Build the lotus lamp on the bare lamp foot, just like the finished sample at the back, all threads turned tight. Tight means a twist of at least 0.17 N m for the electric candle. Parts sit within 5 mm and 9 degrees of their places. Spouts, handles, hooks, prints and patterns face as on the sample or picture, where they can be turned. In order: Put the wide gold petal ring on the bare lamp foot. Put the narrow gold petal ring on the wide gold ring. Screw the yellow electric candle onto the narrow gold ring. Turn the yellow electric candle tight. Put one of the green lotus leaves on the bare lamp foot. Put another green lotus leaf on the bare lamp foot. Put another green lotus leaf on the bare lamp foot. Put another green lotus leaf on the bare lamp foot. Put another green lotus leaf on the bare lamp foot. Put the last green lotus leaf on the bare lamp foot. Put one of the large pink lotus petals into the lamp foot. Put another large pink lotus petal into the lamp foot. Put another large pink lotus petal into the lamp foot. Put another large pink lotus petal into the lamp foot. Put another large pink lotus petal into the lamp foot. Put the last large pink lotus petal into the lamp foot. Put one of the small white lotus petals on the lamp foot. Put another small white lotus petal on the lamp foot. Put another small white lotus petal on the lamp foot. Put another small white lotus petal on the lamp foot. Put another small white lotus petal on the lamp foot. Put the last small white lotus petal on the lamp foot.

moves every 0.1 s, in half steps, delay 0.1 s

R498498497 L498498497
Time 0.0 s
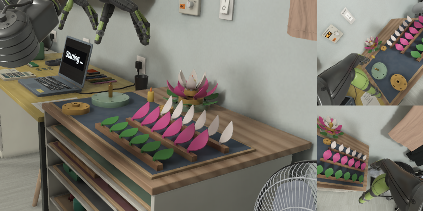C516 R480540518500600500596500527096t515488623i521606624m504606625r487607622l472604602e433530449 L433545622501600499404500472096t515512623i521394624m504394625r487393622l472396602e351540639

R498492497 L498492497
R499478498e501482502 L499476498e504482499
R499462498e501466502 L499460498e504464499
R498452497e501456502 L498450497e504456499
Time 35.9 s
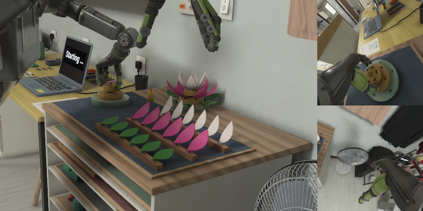C516 R511526426500600499600500508096t515488623i521606624m504606625r487607622l472604602e439519383 L458603646500600500578500438071t515496624i524410625m506411625r490460566l478461559e410526646

L501450502
L510458503500502500500
L521474504
L536490508500504500500
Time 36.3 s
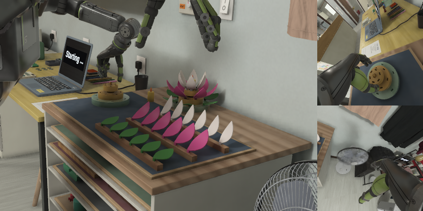C516 R511526426500600499600500508096t515488623i521606624m504606625r487607622l472604602e439519383 L460594647500600500578500437071t515496624i524410625m506411625r490460566l479461560e409525646

L548500511500506500500
L561504514500508500500e551510492
L573506518500510500500
L581506522502512499500
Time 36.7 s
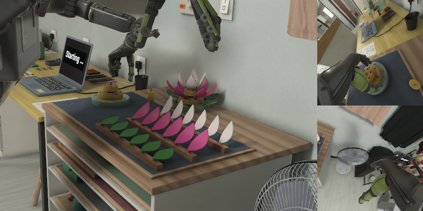C516 R511526426500600499600500508096t515488623i521606624m504606625r487607622l472604602e439519383 L472594649500600499575500434071t515496624i524410625m506411625r490460566l479461560e417527645

L583506520502512499500
L576504518502510499500
L562504516502508499500
L547504512500506497500
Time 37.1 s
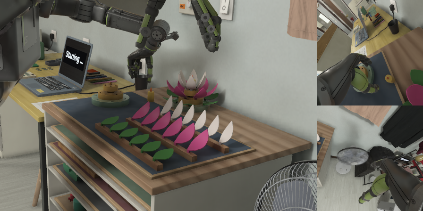C516 R512526426500600499600500508096t515488623i521606624m504606625r487607622l472604602e438519383 L491596654499600500569501427070t515496624i524410625m506411625r490460566l479461560e434531639

L536504508499506498500
L521506504
L510510503
L503510500502500499500
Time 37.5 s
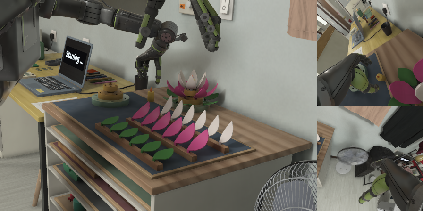C516 R511526426500600499600500508096t515488623i521606624m504606625r487607622l472604602e438519383 L497598655499600499567500426070t515496624i524410625m506411625r490460566l479461560e439532636

L500506500
hold
L497500500
hold
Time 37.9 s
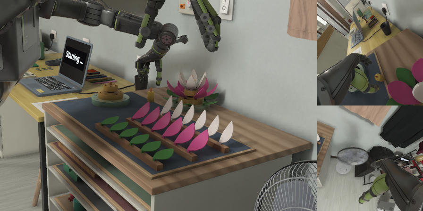C516 R511526426500600499600500508096t515488623i521606624m504606625r487607622l472604602e438519383 L497599656500600500567500425070t515496624i524410625m506411625r490460566l479461560e440533636

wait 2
L499504498t500488500i500513500m500512501
L499514498
L500526497t500489500i500512500m500512500
L502532496t500492500e511508492
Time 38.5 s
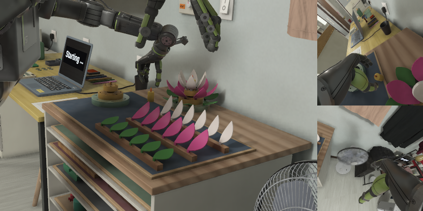C516 R511526426500600499600500508096t515488623i521606624m504606625r487607622l472604602e438519383 L497602655500600500567500426049t515486625i524422625m506421626r490460566l479461560e440535635

L502528496t500498500i500504500m500505500
L500522497t500498500
L499520498t500498500i499502500m500502500
L498520501t500490498i499506499m500505498r500500498l500500498
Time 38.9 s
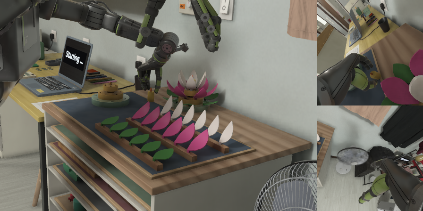C516 R512526426500600499600500508096t515488623i521606624m504606625r487607622l472604602e438519383 L498608655500600500567500425039t515481625i524427625m506427626r490460566l479461560e442537634

L498516501t500498500i500501500m500500499r501500500l500501500
L499510498i500499500m500499500r500500501l500500501
Lr500500501l500500501
hold
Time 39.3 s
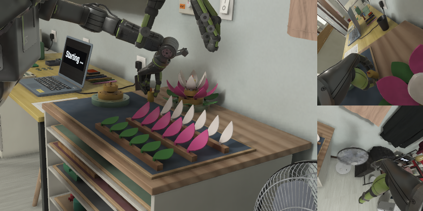C516 R511526426500600499600500508096t515488623i521606624m504606625r487607622l472604602e438519383 L498612655500600500567500425034t515477624i524429625m506428625r490460566l479461559e443538633

hold
Lt500494500i500504500m500504500
L498498501
Lt500494500i500504500m500504500
Lt500495500i500504500m500504500
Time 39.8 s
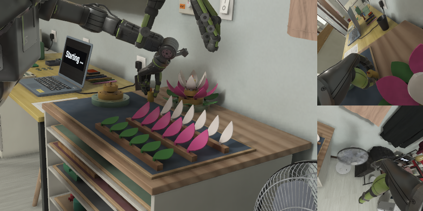C516 R511526426500600499600500508096t515488623i521606624m504606625r487607622l472604602e438519383 L498612655500600500567500425027t515474625i523431625m506431625r490460566l479461560e443538633

Lt500495500i500504500m500504500
Lt500495499i500504500m500504500
Lt500501499i500504500m500499500
Li500502500m500499500
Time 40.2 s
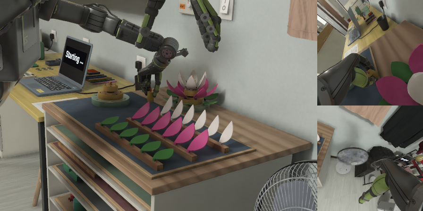C516 R511526426500600499600500508096t515488623i521606624m504606625r487607622l472604602e438519383 L498612655500600500567500425021t516471625i524435625m506434625r490460566l479461560e443538633

Lt500488497i500504499m500505498r500500499l500500499
Lt502477493i499507497m499510496r500500497l501500497
Lt502481495i499506498m500508497
Lt502482495i499508498m500510497r500500497l501499497
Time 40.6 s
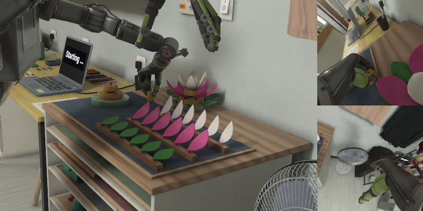C516 R511526426500600499600500508096t515488623i521606624m504606625r487607622l472604602e438519383 L498612655500600500567500425018t515468624i524436625m506434625r490460564l479461558e443538633

Lt502482494i498509497r500500497
Lt501481494i498510497m499511496r500500497l500500498
Lt502480493r500500497l500500498
Lr500500497l500500498
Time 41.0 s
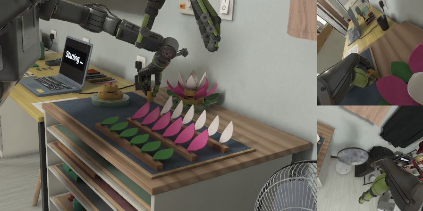C516 R511526426500600499600500508096t515488623i521606624m504606625r487607622l472604602e438519383 L498612655500600500567500425018t516468624i523436625m506434625r490460561l479460555e443538633

Ll500499498
Lr500499498l500499498e495518496
Ll500499498e491532494
Lr500499498e492534493
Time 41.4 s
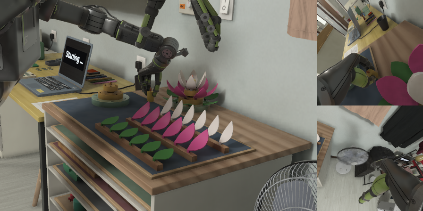C516 R511526426500600499600500508096t515488623i521606624m504606625r487607622l472604602e438519383 L498612655500600500567500425018t516468624i523436625m506434625r490459558l478459552e442539633

L500496500e494532492
Le493532490
Lt501480493r499498499l500499500e494532489
L499498498502500499500e496532488
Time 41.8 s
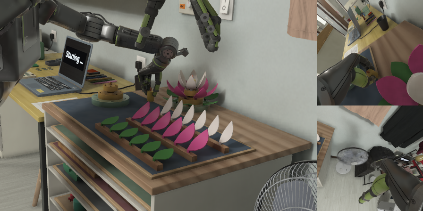C516 R511526426500600499600500508096t515488623i521606624m504606625r487607622l472604602e438519383 L498612655500600500567500426018t516468624i523436625m506434625r490459556l478459551e440547631

L500498500e496532485
Le498532484
Le498532481
Le500534480
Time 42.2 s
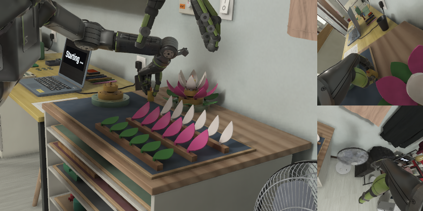C516 R511526426500600499600500508096t515488623i521606624m504606625r487607622l472604602e438519383 L498612655500600500567500426018t515468624i523436625m506434625r490457556l478458551e439554628

Le502532479
L499498498e502532476
L500496500e505530474
Le507528472
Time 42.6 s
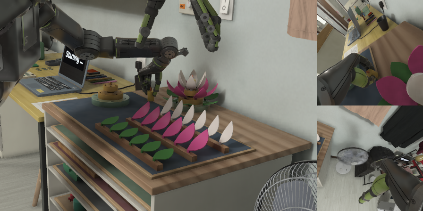C516 R511526426500600499600500508096t515488623i521606624m504606625r487607622l472604602e438519383 L498612655500600500567500426018t515468624i523436625m506434625r490457556l478458551e439561624

Le506528471
Le507528470
Le509526468
Le510522467
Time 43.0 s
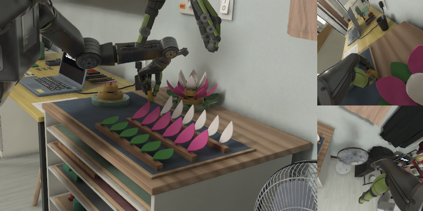C516 R511526426500600499600500508096t515488623i521606624m504606625r487607622l472604602e438519383 L498612655500600500567500426018t515468624i523436625m506434625r490457556l478458551e441567618

Le512520466
L498496501
L500490500502500499500e506506488
L498472501e518516464
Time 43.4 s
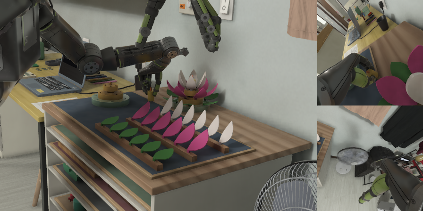C516 R512526426500600499600500508096t515488623i521606624m504606625r487607622l472604602e438519383 L498611655500600500567500425018t515468624i523436625m506434625r490457556l478458551e443571611

L493456498499498498500e533520438
L482440496499494498500t501479492i499511496m500512495e546516421
L470434493502488499500t502476491i498512496m500513494e550506417
L452448489501482502500t502474490i498513496m500514494e539504426
